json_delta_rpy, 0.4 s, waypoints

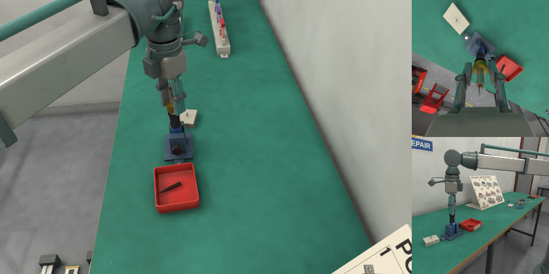R 767 -534 140, 0 0 -100, -78 -63 0, 35. Camera 149 -584 604, 73 -2 -68, -7 -100 -5

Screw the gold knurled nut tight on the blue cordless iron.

{"arm": {"position": {"x": 0.0, "y": -0.1, "z": 0.4}, "rotation": {"roll": 0.0, "pitch": -0.1, "yaw": 1.7}, "grip": 0.19}}
